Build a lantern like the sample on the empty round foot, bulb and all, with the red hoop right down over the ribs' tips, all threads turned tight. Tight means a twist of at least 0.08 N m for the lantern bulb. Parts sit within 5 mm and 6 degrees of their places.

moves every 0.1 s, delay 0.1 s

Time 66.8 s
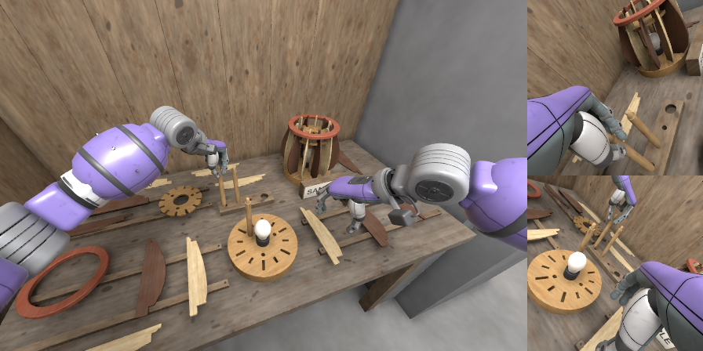C540 R540595321498600501434498575062t515508624i524586626m506585625r490540566e616548256 L465596365500600500466500406005t516464624i524445625m506442625r490458558e413562283

L500490500r500499498
L501479498500501500500
L507472491501505498500
L515471483501509497500e492490499
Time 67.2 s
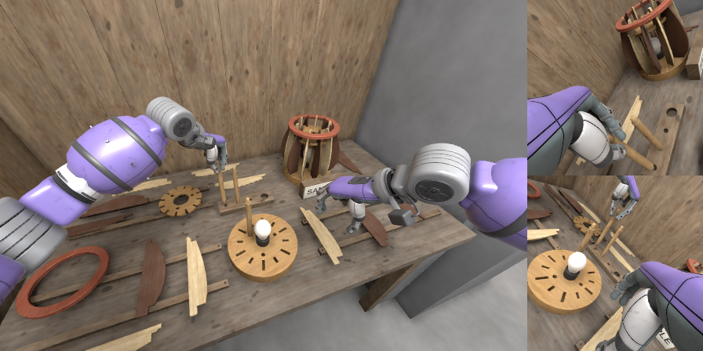C540 R540595321498600501434498575062t515508624i524586626m506585625r490540566e616548256 L465590364500600501465501406006t515464624i523445625m506442625r490458556e412560283

L528473480501512499500e500489504
L541479480500514501500
L547490477500514502500
L547501473500513502500
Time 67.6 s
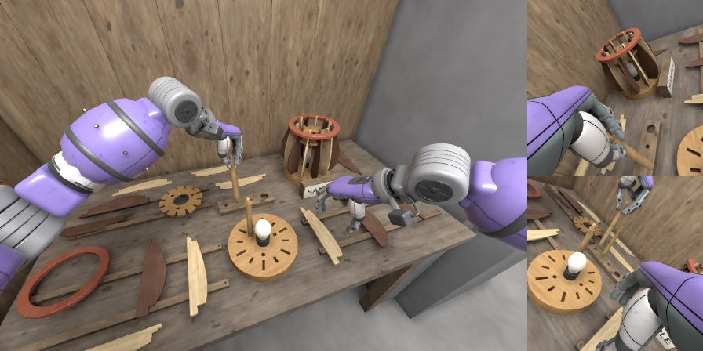C540 R540595321498600501434498575062t515508624i524586626m506585625r490540566e617548256 L479580355501600502448502415006t515464624i523445625m506442625r490457556e413557285

L543509470500510500500
L540514467501509499500
L535517468501507499500
L530517471501505499500t499490496r500499500
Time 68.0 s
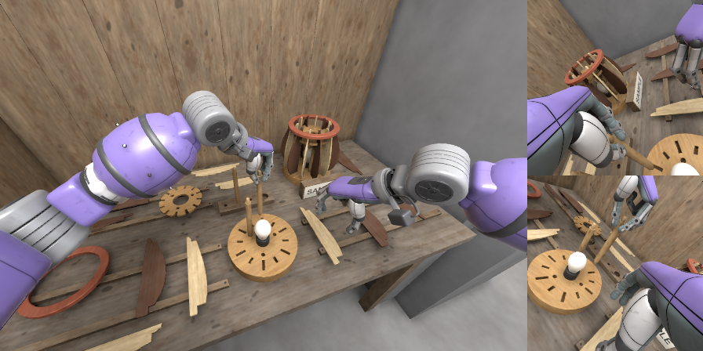C540 R540595321498600501434498575062t515508624i524586626m506585625r490540566e616548256 L498585342501600503435503424006t515464624i523445625m506442625r490457556e419560287

L522514477501504498500
L514509484500503498500
L507505492
hold
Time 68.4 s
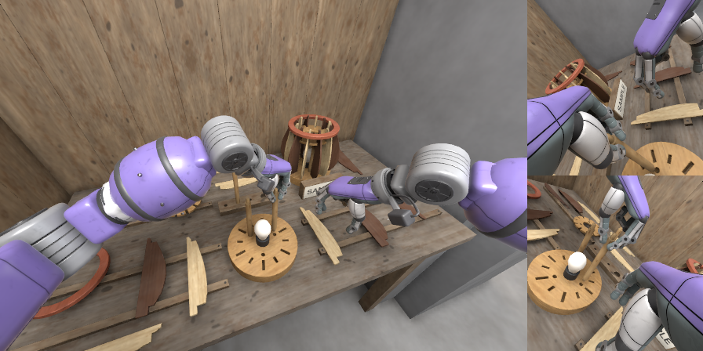C540 R540595321498600501434498575062t515508624i524586626m506585625r490540566e616548256 L506590333503600504432505427006t515464624i523446625m506441625r490457556e422566286

L501500500
hold
hold
L500502500501500501500
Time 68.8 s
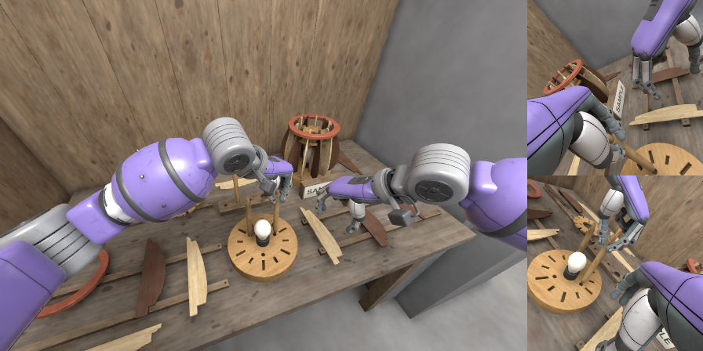C540 R540595321498600501434498575062t515508624i524586626m506585625r490540566e616548256 L507590333503600504432505427006t515464624i523446625m506441625r490457556e423566286

L500505500
L500506500
L500505500
L500503500
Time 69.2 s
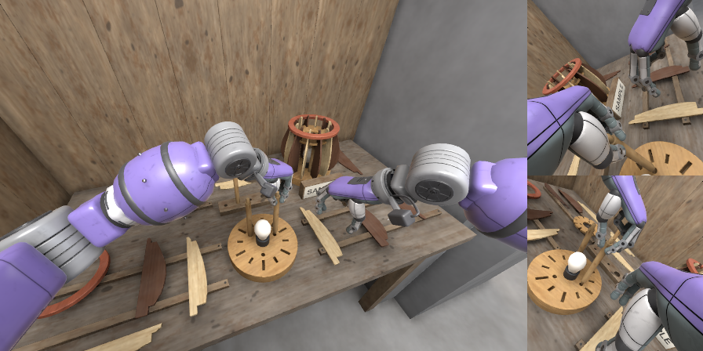C540 R540595321498600501434498575062t515508624i524586626m506585625r490540566e616548256 L507592333502600505432505427006t515464624i523446625m506441625r490457556e423567285

hold
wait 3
L499501500
L499502500
L500504500
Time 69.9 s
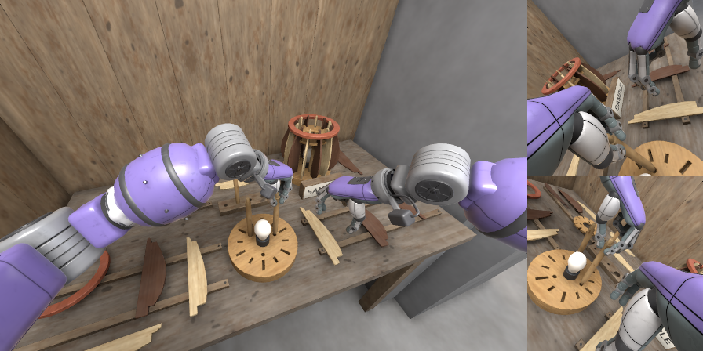C540 R540595321498600501434498575062t515508624i524586626m506585625r490540566e616548256 L507593333502600505432505427006t515464624i523446625m506441625r490457556e422567285

L500505500
L500505500e499499500
Lt499490498m501507497
hold
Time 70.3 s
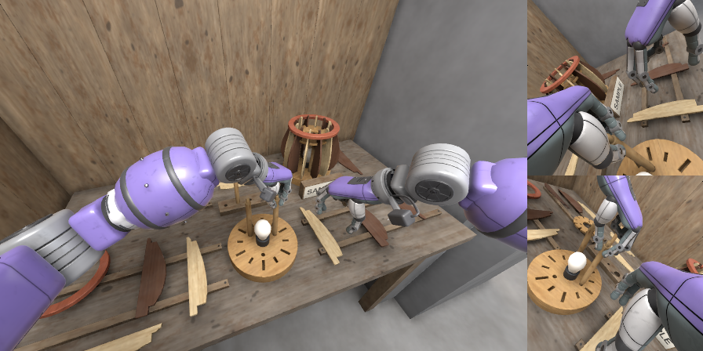C540 R540595321498600501434498575062t515508624i524586626m506585625r490540566e616548256 L506595333502600504431505427006t515464624i523446625m506441625r490457556e422568285

hold
hold
L500503500
L500507500t500492497i499503499m499505498
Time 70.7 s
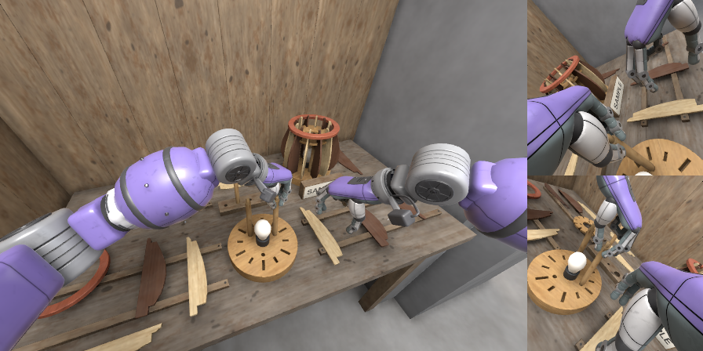C540 R540595321498600501434498575062t515508624i524586626m506585625r490540566e616548256 L506595333502600504432505427006t514464625i523446625m507441626r490457556e422568285

Lt500497499i500501499m500502499
Lt500501500i500499500m500499500
Lt500501500i500499500
Lt500502500i500498500m500498500
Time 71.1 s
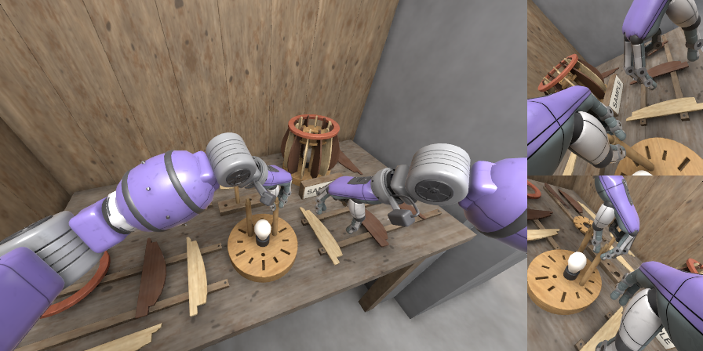C540 R540595321498600501434498575062t515508624i524586626m506585625r490540566e616548256 L506597333502600505432505427008t514465624i524445625m507440626r490457556e422569284

Lt500502500i500497500m500498500
Lt500505500i500492500m500495499r500501502
Lt501508500i500489501m500492500r500501505
Lm500494500r500501505
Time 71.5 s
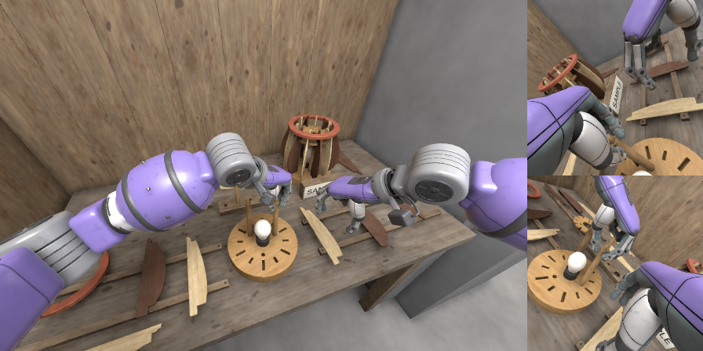C540 R540595321498600501434498575062t515508624i524586626m506585625r490540566e616548256 L506597333502600505432505427014t514468625i524441625m507437626r490457556e422569284

Li500495500r500501505
Lr500501505
Lr500501504
Lm499500500r500501503
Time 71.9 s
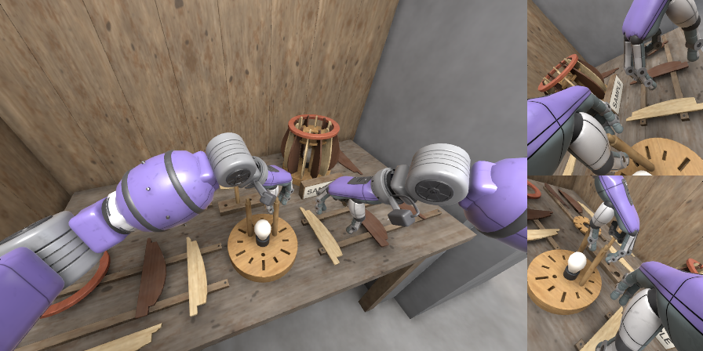C540 R540595321498600501434498575062t515508624i524586626m506585625r490540566e616548256 L506597333502600505432505427028t515475625i524432625m507431626r490459563e422569284

hold
hold
hold
hold
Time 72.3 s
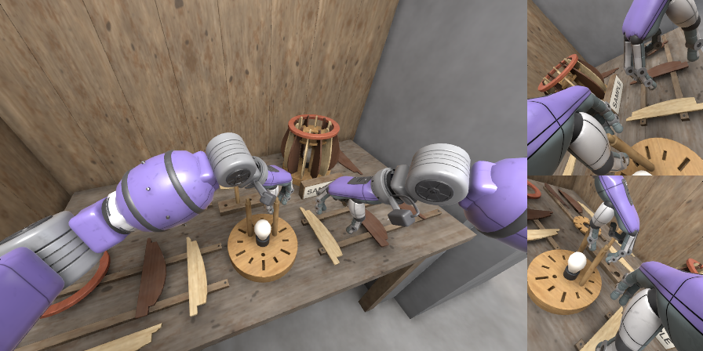C540 R540595321498600501434498575062t515508624i524586626m506585625r490540566e616548256 L506597333502600505432505427028t515475625i524432625m506431626r490459566e422569284

L501498500
L500494500
L500485500
L499475502500500501500
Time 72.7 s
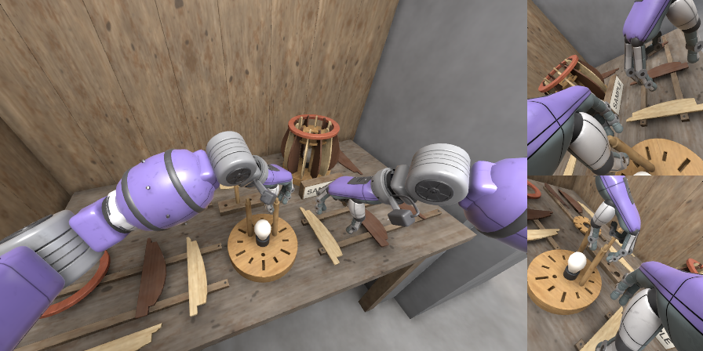C540 R540595321498600501434498575062t515508624i524586626m506585625r490540566e616548256 L507595333502600505431505427028t515475625i524432625m506431626r490460566e422568284

L492469508499502501500
L483470517498504502500
L472480530497504503500
L465494540497504504500
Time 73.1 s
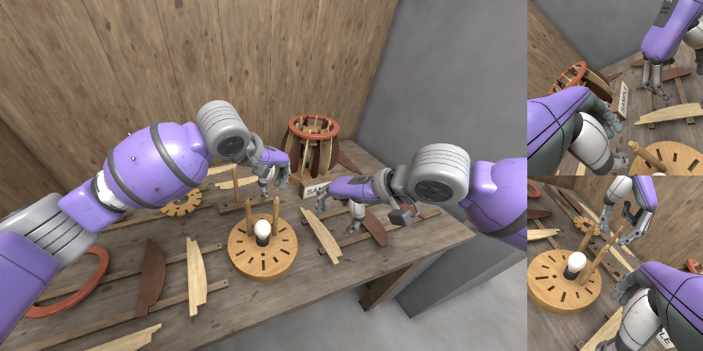C540 R540595321498600501434498575062t515508624i524586626m506585625r490540566e616548256 L503583336501600503429503429028t515475625i524432625m506431626r490460566e421561288

L462505544499503503500
L463510544501502502500
L465509541501502500500
L467506538500502498500
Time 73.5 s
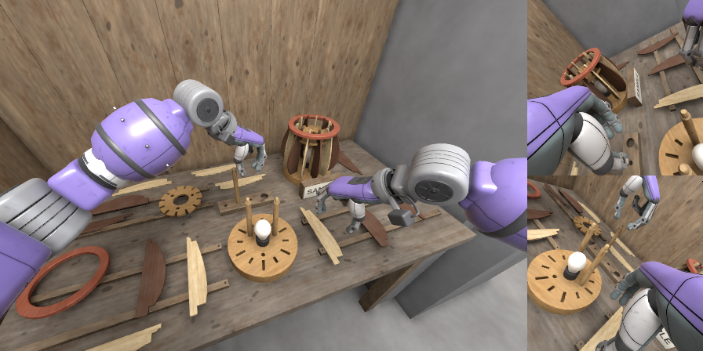C540 R540595321498600501434498575062t515508624i524586626m506585625r490540566e616548256 L487584355496600501426498433028t515475625i524432625m506431626r490460566e420556289

L474502530500502498500
L483500521500502498500
L491500510
L497500503
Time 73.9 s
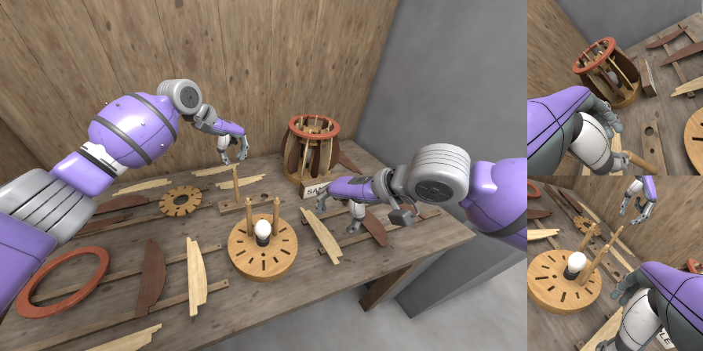C540 R540595321498600501434498575062t515508624i524586626m506585625r490540566e617548256 L476585368500600500424500435028t515475625i524432625m506431626r490460566e423554291

hold
L500500500
L500501500
L500508500
L500516500
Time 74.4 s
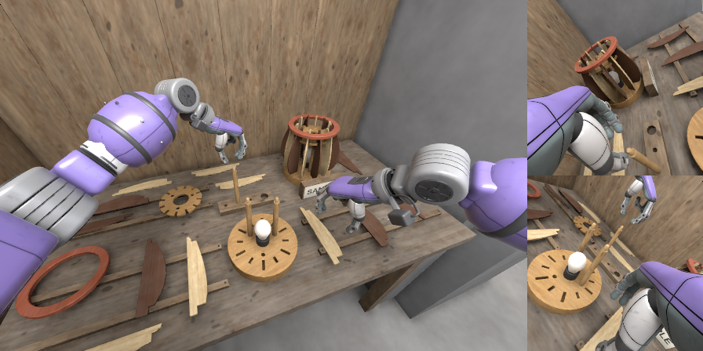C540 R540595321498600501434498575062t515508624i524586626m506585625r490540566e616548256 L475585369500600500424500435028t515475625i524432625m506431626r490460566e423554291

L500520500500499500500
L500519500
L500517500
L500517500t500496500i500502500m500504500
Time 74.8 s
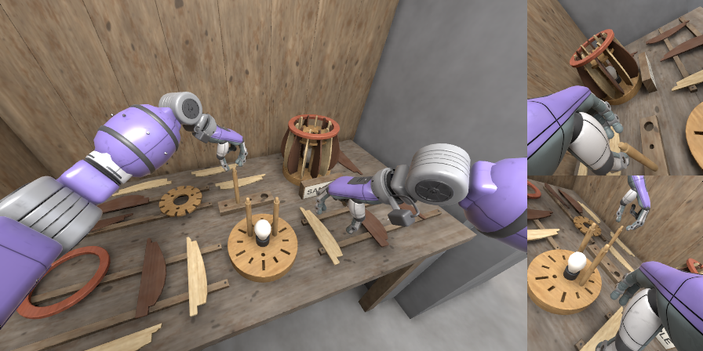C540 R540595321498600501434498575062t515508624i524586626m506585625r490540566e616548256 L475593369500600500424500435028t515475625i524432625m506431626r490460566e423557290

L500515500t500494500i500504500m500506500e499504499
L500513500i500504500m500506500
L500507500t500495500i500505500m500506500
Lt500495500i500505500m500506500
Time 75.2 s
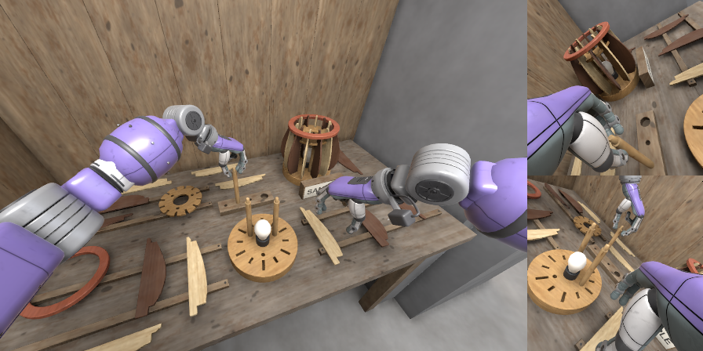C540 R540595321498600501434498575062t515508624i524586626m506585625r490540566e616548256 L475599369500600500424500435019t515470625i524435625m506436626r490460566e423559289

Lt500495500i500505500m500506500
Lt500495500i500505500m500506499
Lt500497500i500505500m500506499
Lt500497499i500501500m500502499
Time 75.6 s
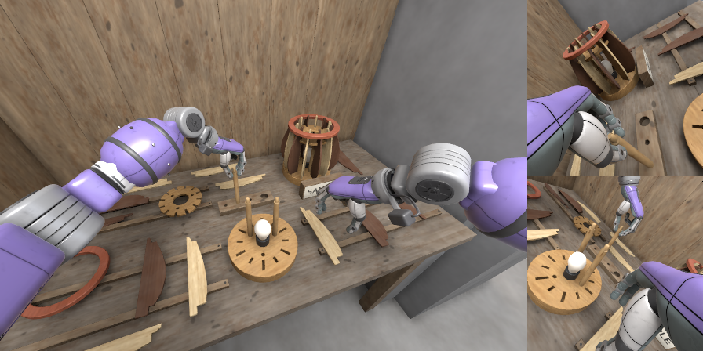C540 R540595321498600501434498575062t515508624i524586626m506585625r490540566e616548256 L475600369500600500424500435009t515466625i524441626m506443626r490460566e423560289

Lt501492497i499502498m500502498r500500499
Lt501487496i499504498m500503498r500500497
L500497500t501488496i499505498m500505498
L500493500i499506498r500500497
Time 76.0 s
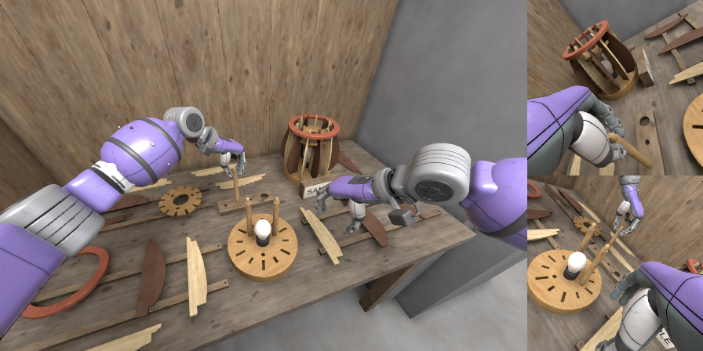C540 R540595321498600501434498575062t515508624i524586626m506585625r490540566e616548256 L475600369500600500424500435007t515464624i524441625m506444625r490459564e423560289

L500491500r500500497
L500493500i498507498
L500496500r500499497
L500498500
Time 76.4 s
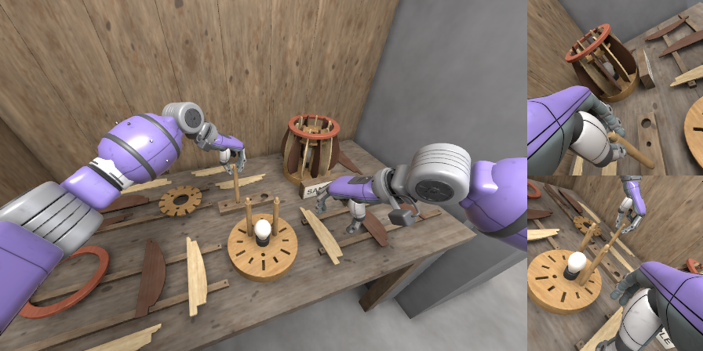C540 R540595321498600501434498575062t515508624i524586626m506585625r490540566e616548256 L475597369500600500424500435006t515463624i524441625m506445625r490459561e423559289

hold
Lr500499497
L500498500
L500489499
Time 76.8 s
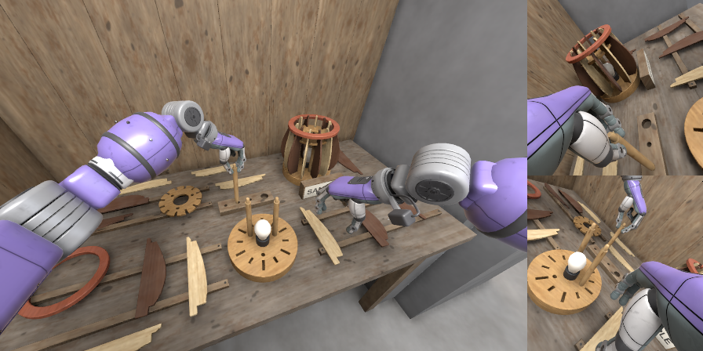C540 R540595321498600501434498575062t515508624i524586626m506585625r490540566e616548256 L475596369500600500424500435006t515464624i523441625m506445625r490458558e423558289

L499480495499502500500
L497481478497508501500
L496488460495513501500
L494492448494516500500
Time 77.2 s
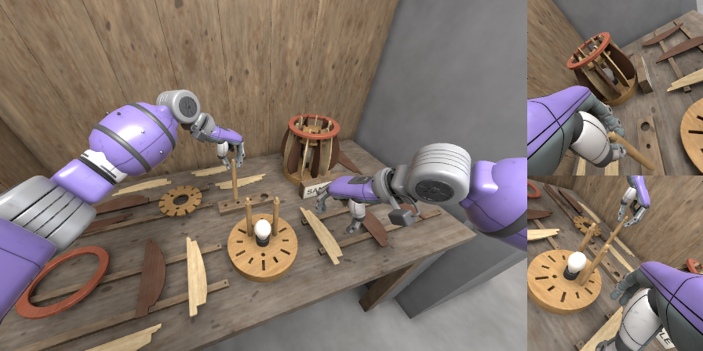C540 R540595321498600501434498575062t515508624i524586626m506585625r490540566e616548256 L475590364499600499421499439006t515464624i523441625m506445625r490458556e420556289

L494494443492517499500e472504483
L498496441492515498500e475504483
L505499443493513497500e480508482
L518503447496510497500e486512485
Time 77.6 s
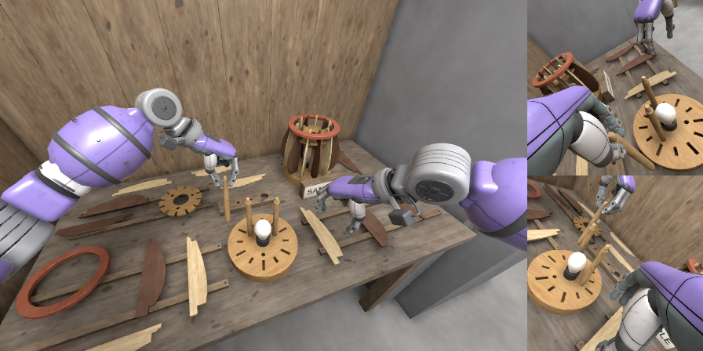C540 R540595321498600501434498575062t515508624i524586626m506585625r490540566e617548256 L473587341499599490409495459006t516464624i523441626m506445625r490458556e409559281

L531505453501508496500e494514489
L541505466505505496500e504513497
L545503479508502497500
L538504488507501498500
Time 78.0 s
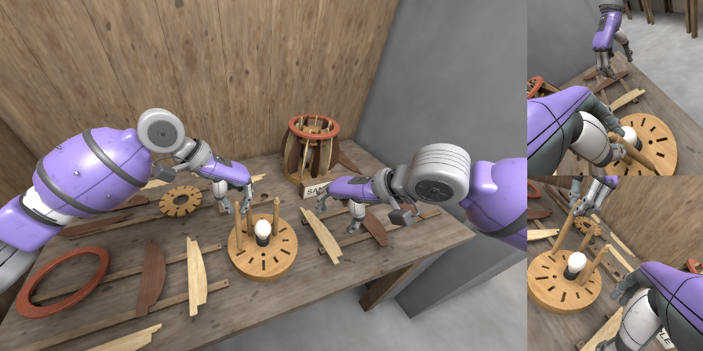C540 R540595321498600501434498575062t515508624i524586626m506585625r490540566e617548256 L483588322502600490405499470006t516464624i523441625m506445625r490458556e406564277

L526501494506501498500
L513501497
hold
L500500500500500500500t499490497m500504498r500499500
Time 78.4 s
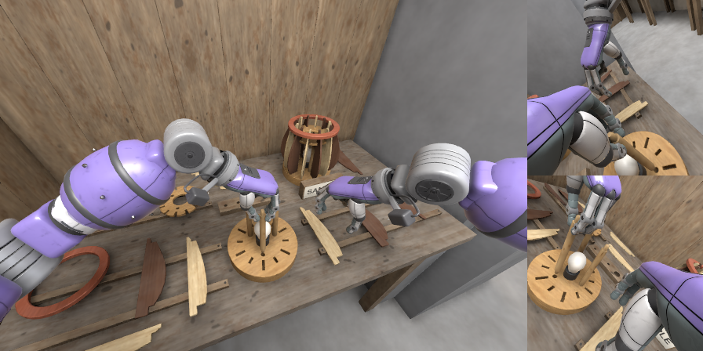C540 R540595321498600501434498575062t515508624i524586626m506585625r490540566e616548256 L497589318504600500404504471006t516464624i523441626m506445625r490458556e410567279

hold
L500500500
L500503500
L500505500
